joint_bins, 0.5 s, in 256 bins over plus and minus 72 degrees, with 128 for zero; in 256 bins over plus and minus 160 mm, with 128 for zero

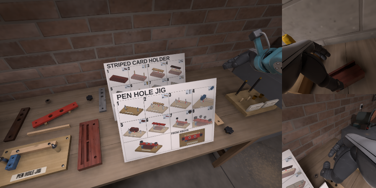R joints 51 63 -32 117 40 -75 105, 561 -331 1174, 54 45 -71, 64 -77 0, 7, tips 17 31 107, 18 63 108, 6 43 74. L joints 15 46 20 81 -3 -102 108, 346 709 973, 25 24 -94, 69 -72 0, 79, tips 15 0 125, 21 -94 126, 4 -94 125. Torso joints 382. Base. Head 0 45. Camera 126 0 1441, 71 0 -70, 0 -100 0

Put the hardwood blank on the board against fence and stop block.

128 128 128 128 128 128 128 20 128 128 128 128 128 128 128 128 128 132 126 124 118 126 135 130 192 128 125 128 128 131 128 128 131 128 128 128 128 128 128 128
